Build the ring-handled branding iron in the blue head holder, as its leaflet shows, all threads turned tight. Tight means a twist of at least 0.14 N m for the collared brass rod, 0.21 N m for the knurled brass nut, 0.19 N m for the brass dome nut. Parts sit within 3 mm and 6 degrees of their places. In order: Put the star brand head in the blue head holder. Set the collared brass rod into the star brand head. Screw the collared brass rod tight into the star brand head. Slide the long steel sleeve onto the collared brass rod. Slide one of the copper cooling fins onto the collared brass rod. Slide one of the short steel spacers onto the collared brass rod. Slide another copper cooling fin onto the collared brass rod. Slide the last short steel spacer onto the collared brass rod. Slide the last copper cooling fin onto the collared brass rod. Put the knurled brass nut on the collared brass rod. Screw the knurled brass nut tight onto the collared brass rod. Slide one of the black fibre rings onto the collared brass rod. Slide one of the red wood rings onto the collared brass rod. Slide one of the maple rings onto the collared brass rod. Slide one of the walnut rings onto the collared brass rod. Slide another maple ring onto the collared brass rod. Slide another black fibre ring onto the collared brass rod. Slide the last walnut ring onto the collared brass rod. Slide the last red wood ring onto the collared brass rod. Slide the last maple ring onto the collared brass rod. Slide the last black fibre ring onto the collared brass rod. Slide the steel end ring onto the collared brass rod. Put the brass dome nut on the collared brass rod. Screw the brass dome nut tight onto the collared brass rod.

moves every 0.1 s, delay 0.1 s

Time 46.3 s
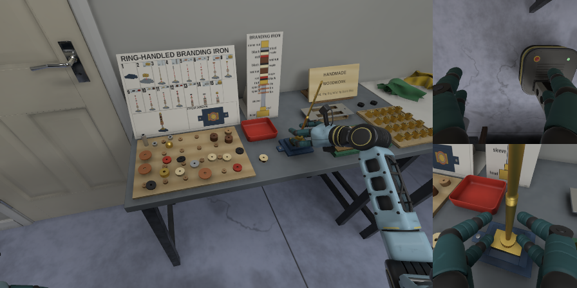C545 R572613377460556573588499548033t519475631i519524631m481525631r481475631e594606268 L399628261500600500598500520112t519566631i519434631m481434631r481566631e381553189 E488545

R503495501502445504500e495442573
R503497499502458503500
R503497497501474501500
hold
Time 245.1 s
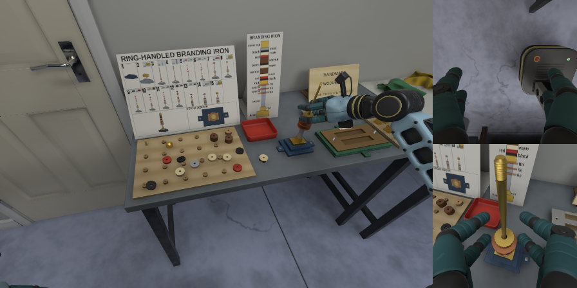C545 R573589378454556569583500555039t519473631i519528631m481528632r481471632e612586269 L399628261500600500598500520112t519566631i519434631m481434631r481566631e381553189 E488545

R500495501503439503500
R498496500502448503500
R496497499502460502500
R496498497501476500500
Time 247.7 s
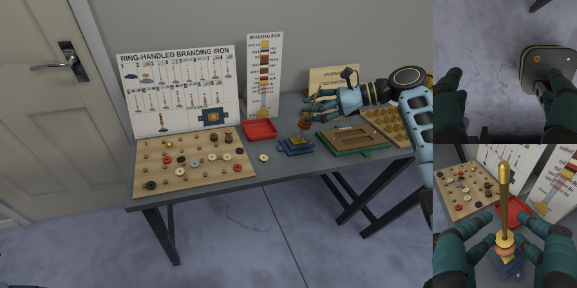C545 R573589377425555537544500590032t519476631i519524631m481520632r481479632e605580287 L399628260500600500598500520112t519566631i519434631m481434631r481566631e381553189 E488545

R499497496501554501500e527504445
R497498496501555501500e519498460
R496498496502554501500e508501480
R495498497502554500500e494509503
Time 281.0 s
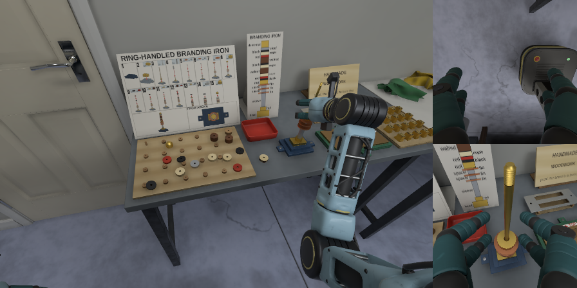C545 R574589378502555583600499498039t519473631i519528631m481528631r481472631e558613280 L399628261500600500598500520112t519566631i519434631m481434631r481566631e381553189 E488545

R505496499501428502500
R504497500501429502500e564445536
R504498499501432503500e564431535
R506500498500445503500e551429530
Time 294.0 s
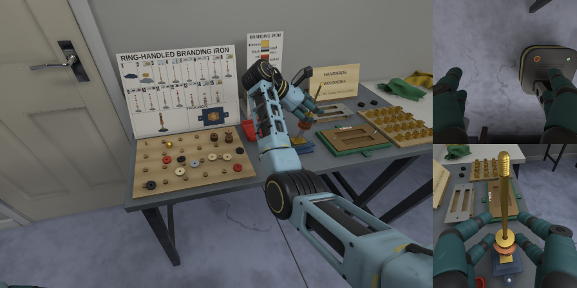C545 R575589376585553506508500400033t519476631i519525631m481522632r481478632e539589302 L399628260500600500598500520112t519566631i519434631m481434631r481566631e381553188 E488545

R501497497500456501500m500505499r500494499
R502497497500443501500t500501500i500499500m500503499r500497499
R503497496500435500500e524548452
R504497496502431499500e541539459
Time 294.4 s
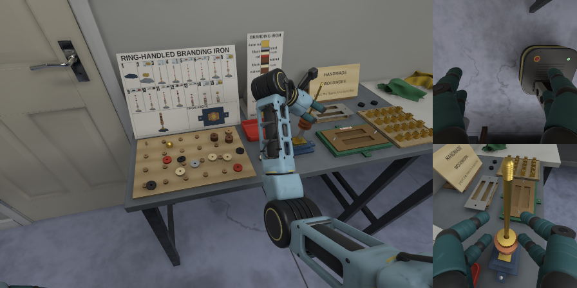C545 R574589377572555542550500414040t519472631i519528631m481528632r481472632e540602291 L399628260500600500598500520112t519566631i519434631m481434631r481566631e381553188 E488545

R504497497502429499500e553528469
R504497498502428499500m500499500r500501500e558515483
R504496498502428500500e559501497
R504496498502428501500e558488511
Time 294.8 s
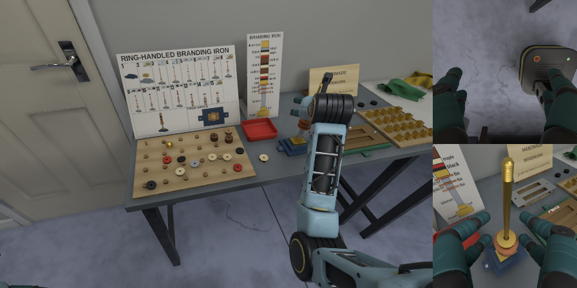C545 R574589378519555581597500477039t519473631i519528631m481528631r481472631e555613280 L399628260500600500598500520112t519566631i519434631m481434631r481566631e381553189 E488545

R504496499502428501500e557474525
R505496499501428502500e554460536
R504496500501429502500e558445539
R504498499501432503500e559430538
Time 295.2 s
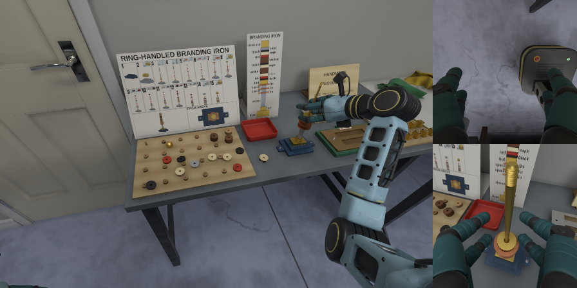C545 R572589378453555569582499557039t519473631i519528631m481527631r481473631e574606286 L399628261500600500598500520112t519566631i519434631m481434631r481566631e381553189 E488545

R505500498500445503500e548429532
R508502497499460503500e528436527
R507501497499478502500
R505500497500490501500
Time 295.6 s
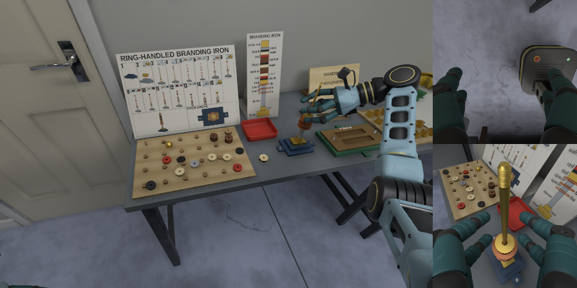C545 R571589377419554522527500596039t519473631i519528631m481527631r481473631e589584297 L399628260500600500598500520112t519566631i519434631m481434631r481566631e381553188 E488545

R502499498
hold
hold
hold
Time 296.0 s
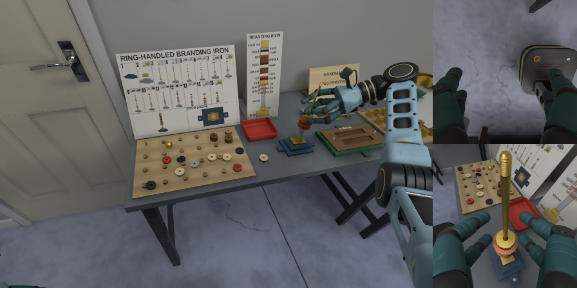C545 R573590376416553515518500598039t519473631i519528631m481527631r481473631e590579300 L399628260500600500598500520112t519566631i519434631m481434631r481566631e381553189 E488545

Rt500503500i500496500m500491500r500509500
hold
Ri500497500
Rm500495499
Rm500492498r500506499
Rm500489497r500508498
Rm500487497r500511497
Rm500487496r500512496
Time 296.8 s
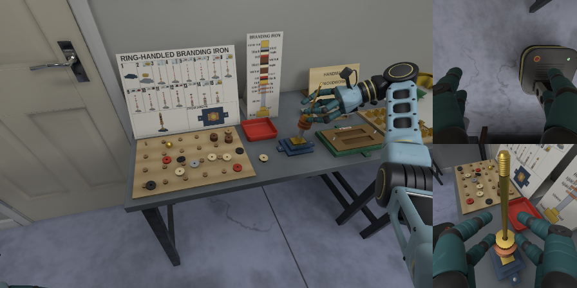C545 R573590376417553515518500598032t519476631i519524631m481520632r481480632e590579300 L399628260500600500598500520112t519566631i519434631m481434631r481566631e381553188 E488545

Rm500487496
Rr500513496
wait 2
R501498499500510500500e508515487
R501497499500521500500
R500497498500534500500
R500497496500544500500
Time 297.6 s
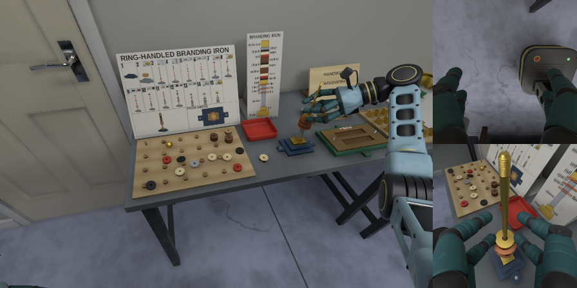C545 R573589377419553523527500596032t519476631i519524631m481520632r481480632e592584296 L399628260500600500598500520112t519566631i519434631m481434631r481566631e381553188 E488545

R499497496500551500500
R499497496501554501500
R498497496501555501500
R498497497502555501500e478530474
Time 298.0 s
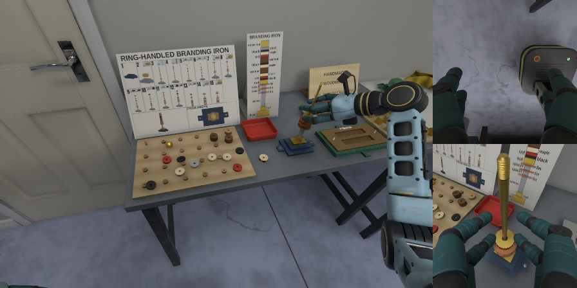C545 R573589377449555567580500561032t519476631i519524631m481520632r481479632e593600280 L399628260500600500598500520112t519566631i519434631m481434631r481566631e381553189 E488545

R498497497502555501500e467525489
R498497498501556500500
R498497499501556500500
R497497499501557500500
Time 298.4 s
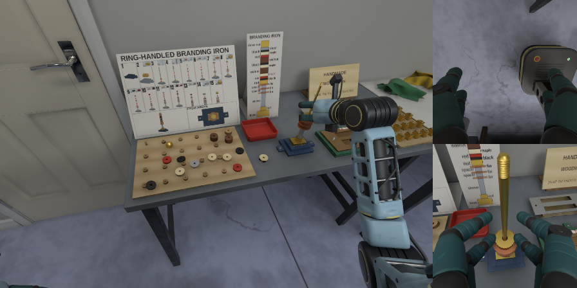C545 R574589377500554584600500501032t519476631i519524631m481520632r481479632e584609274 L399628261500600500598500520112t519566631i519434631m481434631r481566631e381553189 E488545

R497497499501557500500
R497497499501557500500
R497496500500557499500e453477544
R498496500500557499500e445470544
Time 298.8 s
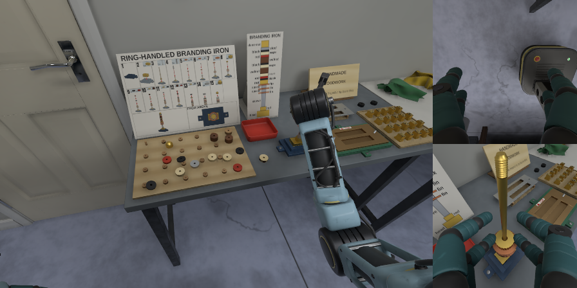C545 R575589377551554567579501439032t519476631i519524631m481520632r481479632e569609284 L399628260500600500598500520112t519566631i519434631m481434631r481566631e381553189 E488545

R499497500500555499500e436463540
R498498500500551499500e434456535
R496499499499542499500e447455529
R495500499499531499500e465459523
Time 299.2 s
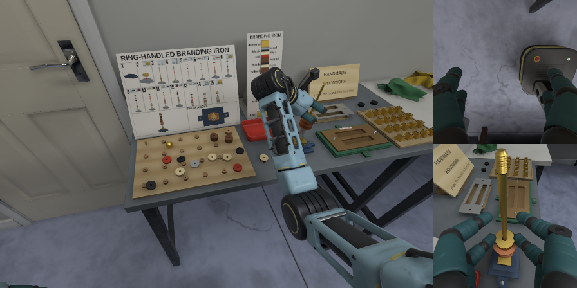C545 R576589377579554529534501406032t519476631i519524631m481520632r481479632e549599297 L399628260500600500598500520112t519566631i519434631m481434631r481566631e381553188 E488545

R496500499499518499500e481473514
hold
hold
hold
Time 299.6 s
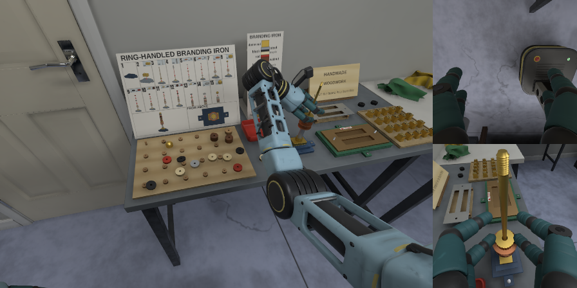C545 R575590376585553505506500400032t519476631i519524631m481520632r481479632e540588303 L399628260500600500598500520112t519566631i519434631m481434631r481566631e381553188 E488545

hold
R500499499500499500500m500499499r500502499
Rm500499500r500501500e496500498
R501499499500498500500t500499500i500501500m500501500r500499500
R500498499500496500500t500496500i500504500m500502500r500497500e493502496
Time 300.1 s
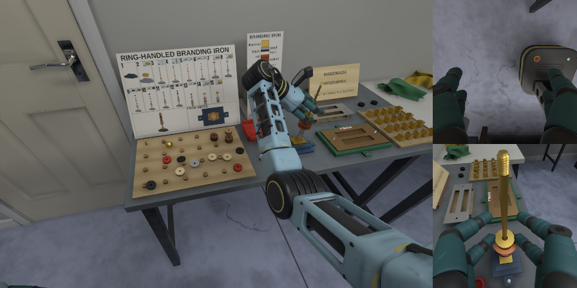C545 R575590376585553506507500400032t519476631i519524631m481521632r481478632e540588303 L399628260500600500598500520112t519566631i519434631m481434631r481566631e381553188 E488545

R500497499500486500500t500495500i500505500m500504500r500496500e494516487
R500496498500473501500t500498500i500503500
R501497497500457501500m500505500r500495500e507547462
R502497496500443500500m500504499r500496499e519552455
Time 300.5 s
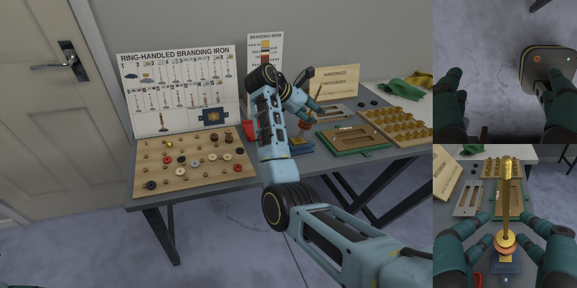C545 R575589377583553518521500402040t519472631i519528631m481524632r481475632e538593299 L399628260500600500598500520112t519566631i519434631m481434631r481566631e381553188 E488545

R503497496501434500500r500498499e530549453
R503497497501431499500m500501499e538539459
R503497497502429499500
R503497498502429499500
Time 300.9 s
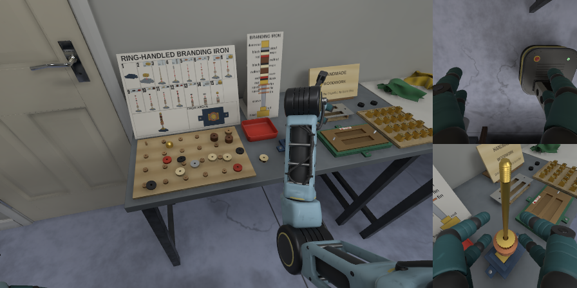C545 R575589377550555567580500440039t519472631i519528631m481528631r481472631e546610284 L399628260500600500598500520112t519566631i519434631m481434631r481566631e381553189 E488545

R504496498502428500500
R504496499502428501500
R505496499501427502500
R505496499501428502500
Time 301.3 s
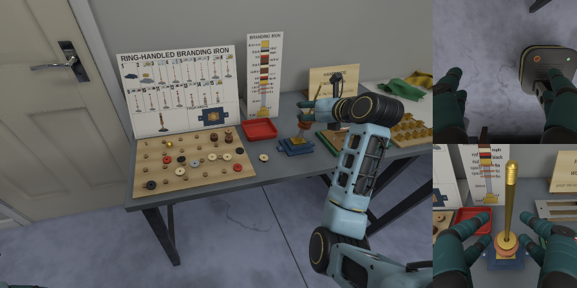C545 R573589378485555582598499518039t519472631i519528631m481528631r481472631e563612281 L399628261500600500598500520112t519566631i519434631m481434631r481566631e381553189 E488545

R504497499501429503500e561446537
R503498499501433503500e561432536
R505500499500445503500e550429531
R507502498500460503500e531436526
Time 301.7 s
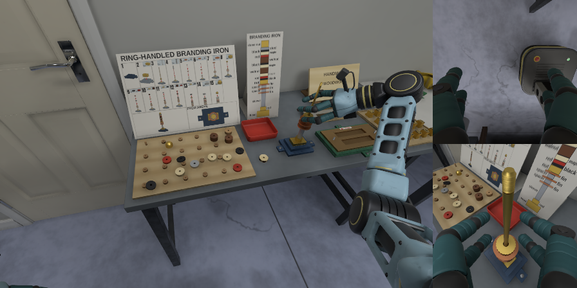C545 R571589378425555537544499590039t519472631i519528631m481528631r481472631e583596293 L399628260500600500598500520112t519566631i519434631m481434631r481566631e381553189 E488545

R507502497500477502500e515457517
R505500497
R503499498
hold
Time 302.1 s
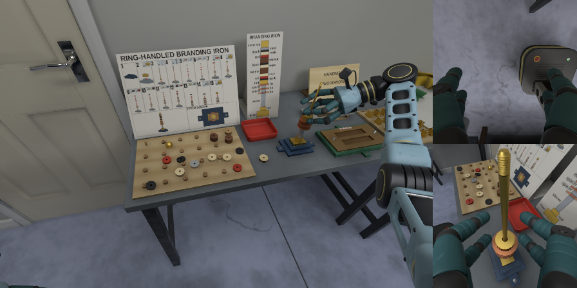C545 R572590377416553515518500598039t519472631i519528631m481528631r481472631e591580299 L399628260500600500598500520112t519566631i519434631m481434631r481566631e381553188 E488545

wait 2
Rt500504500i500496500m500491500r500509500
hold
Rt500503500m500492500r500508500
Rr500505500
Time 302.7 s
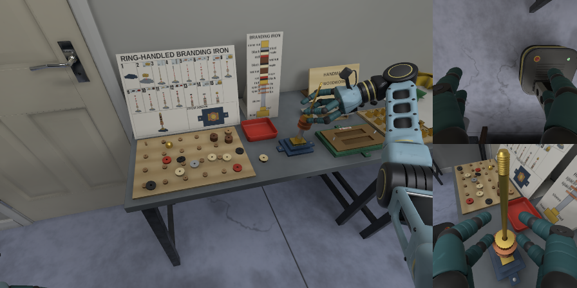C545 R573590377417553515518500598034t519475631i519526631m481523631r481478631e591579300 L399628260500600500598500520112t519566631i519434631m481434631r481566631e381553189 E488545

Rm500494500r500507499
Rm500491499r500510498
Rm500490498r500512497
Rm500488497r500513496
Rm500487496r500514496
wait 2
R500499499500509500500e508514487
R500498499500519500500
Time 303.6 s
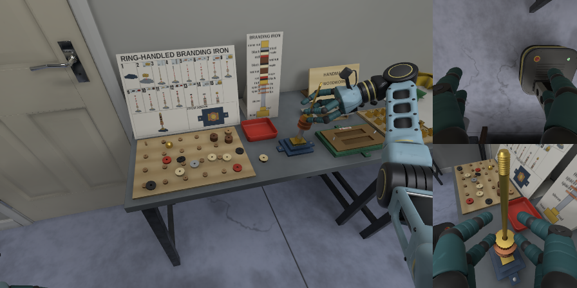C545 R573590377417553515518500598032t519476631i519524631m481520632r481480632e591579300 L399628260500600500598500520112t519566631i519434631m481434631r481566631e381553189 E488545

R500497497500533500500
R500497496500543500500
R499497496500549500500
R499497496501552501500
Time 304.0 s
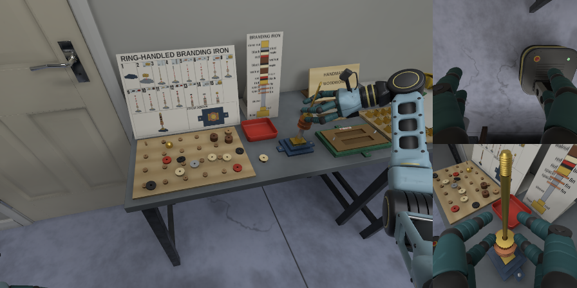C545 R573590377426554540548500588032t519476631i519524631m481520632r481480632e594592288 L399628260500600500598500520112t519566631i519434631m481434631r481566631e381553189 E488545

R499498496501553501500
R498498497502554501500e481531472
R498498498502554501500e470527487
R498498498502554501500
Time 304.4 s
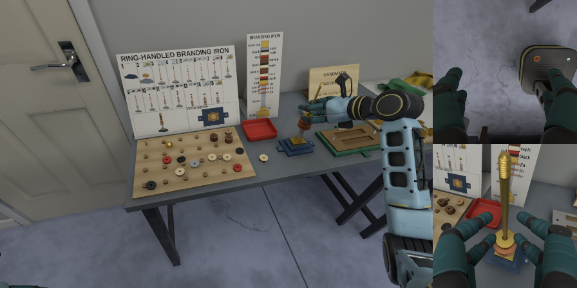C545 R573590377458555572586500550031t519476631i519524631m481520632r481480632e592605274 L399628261500600500598500520112t519566631i519434631m481434631r481566631e381553189 E488545

R498498499501554501500
R498498499501554500500
R498498499501553500500
R498499499501550499500
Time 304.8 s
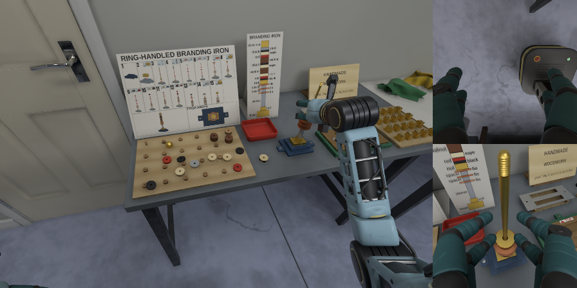C545 R574590378515554583598500482031t519476631i519524631m481521632r481480632e580610277 L399628261500600500598500520112t519566631i519434631m481434631r481566631e381553189 E488545

R498500500500541499500e466490530
R499500500500531499500
R500500499500518500500
R500500499500509500500
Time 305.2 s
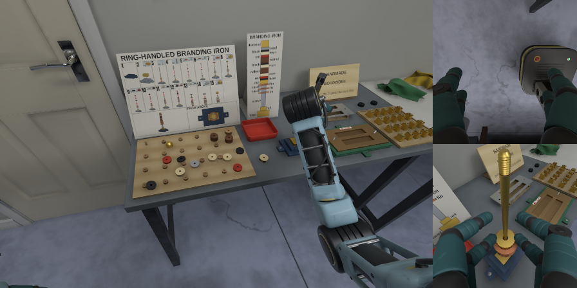C545 R575590377553553566578500437031t519476631i519524631m481521632r481481632e568608286 L399628260500600500598500520112t519566631i519434631m481434631r481566631e381553189 E488545

hold
hold
hold
hold
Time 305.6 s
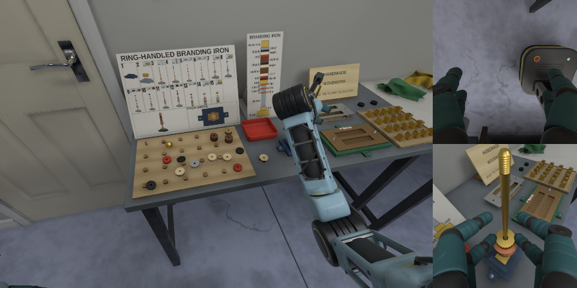C545 R574590377558553562572500431031t519476631i519524631m481521632r481481632e566607288 L399628260500600500598500520112t519566631i519434631m481434631r481566631e381553189 E488545

hold
R501500499
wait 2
R501500499500506500500
R501500500500511500500
R501500500500515500500
R500500500500515500500
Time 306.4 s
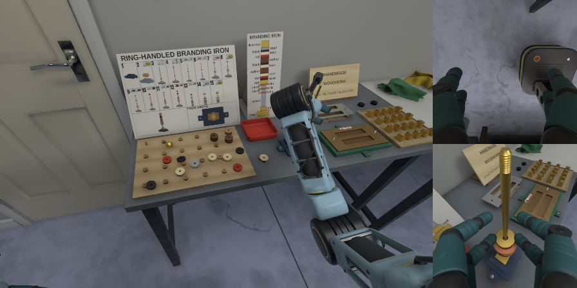C545 R575590377562553558569500427031t519476631i519524631m481521632r481481632e564606289 L399628260500600500598500520112t519566631i519434631m481434631r481566631e381553189 E488545

R501500499500511500500e486494508
R501500499
hold
hold
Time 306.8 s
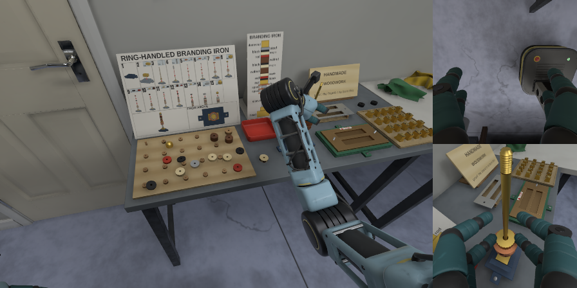C545 R575590377569553549558500419031t519476631i519524631m481521632r481481632e560604292 L399628260500600500598500520112t519566631i519434631m481434631r481566631e381553189 E488545

hold
R501500499500505500500e490498503
R501500500500511500500e480494507
R501499500500515500500e473491509
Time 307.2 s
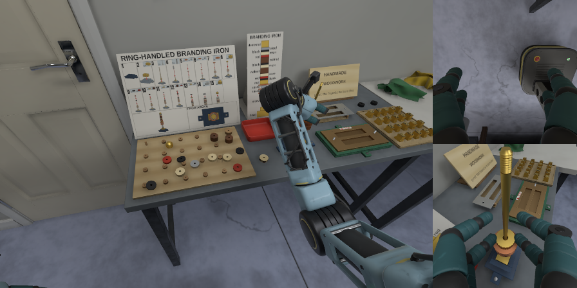C545 R575590377570553547556500417031t519476631i519524631m481521632r481481632e559604292 L399628260500600500598500520112t519566631i519434631m481434631r481566631e381553189 E488545

R501499500500515500500e473490509
R501499499501511500500
hold
R501500499
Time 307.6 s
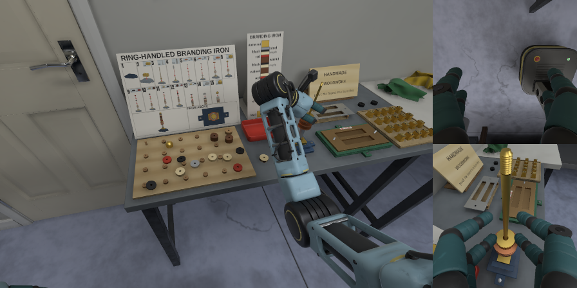C545 R575590377577553536543500410031t519476631i519524631m481521632r481481632e551601295 L399628260500600500598500520112t519566631i519434631m481434631r481566631e381553188 E488545

hold
hold
R501500499500506500500e490494504
R501499500500511500500e482489507
R501499500500515500500e477484510
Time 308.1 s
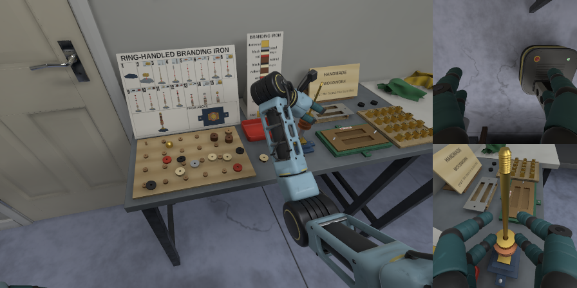C545 R575590377577553536542500409031t519476631i519524631m481521632r481481632e550601295 L399628260500600500598500520112t519566631i519434631m481434631r481566631e381553188 E488545

R501499500500515500500e478483510
R500499499500511500500
hold
hold
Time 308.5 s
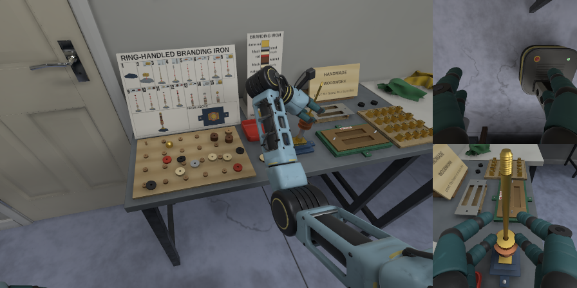C545 R575590377582553523527500404031t519476631i519524631m481521633r481481632e543596298 L399628260500600500598500520112t519566631i519434631m481434631r481566631e381553188 E488545

hold
hold
R501500499500505501500e493492504
R502500499500511501500e488484508
R501499499500515500500e485477511
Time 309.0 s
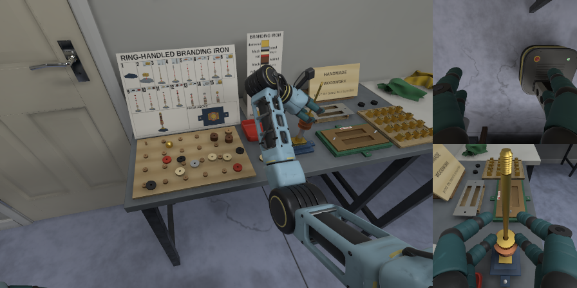C545 R575590377583553519523500403031t519476631i519524631m481521633r481481632e542595299 L399628260500600500598500520112t519566631i519434631m481434631r481566631e381553188 E488545

R501499499500515500500
R500499499500511500500e491481509
R501499499
hold
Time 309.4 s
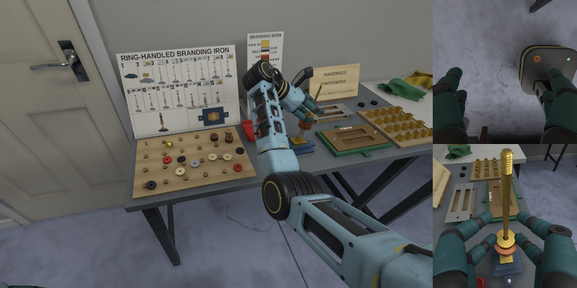C545 R575590376585553506507500400031t519476631i519524631m481522633r481481632e538588302 L399628260500600500598500520112t519566631i519434631m481434631r481566631e381553188 E488545

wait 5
R502500499
hold
hold
R502499499500500500500m500498499r500501500
Rm500499500r500499500
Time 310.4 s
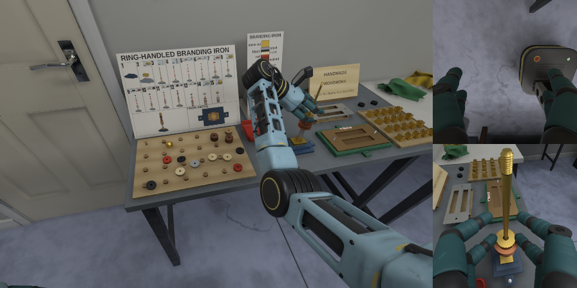C545 R575590376585553505505500400031t519476631i519524631m481522633r481481632e537587303 L399628260500600500598500520112t519566631i519434631m481434631r481566631e381553188 E488545

R501499498500499500500t500498500i500502500m500502500r500498500
R501499498500497500500t500495500i500505500m500504500r500496500
R500498499500489500500m500509499r500492499
R501498499500478500500t500498500i500502500m500506499r500492499
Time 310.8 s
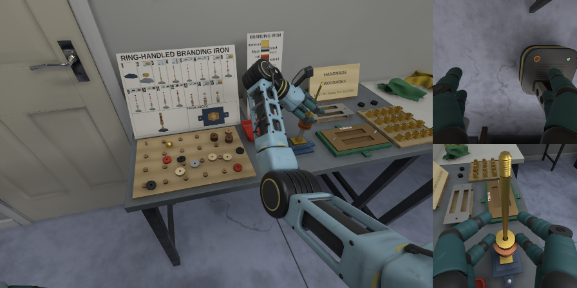C545 R575589376585553506507500400035t519474631i519525631m481524633r481478632e537588302 L399628260500600500598500520112t519566631i519434631m481434631r481566631e381553188 E488545

R501498498500464501500m500502499r500495500
R501498497500452501500m500499499r500499500
R502497496500445500500
R503498496501441499500e520540458
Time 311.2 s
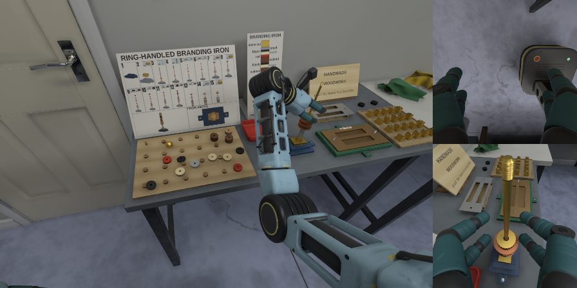C545 R575589377576555535542500409039t519472631i519528631m481529632r481471631e537599293 L399628260500600500598500520112t519566631i519434631m481434631r481566631e381553188 E488545

R504498496502440499500e531532466
R504498497502439499500e539524477
R504499498502441499500e543515488
R503499499502445500500e544506498
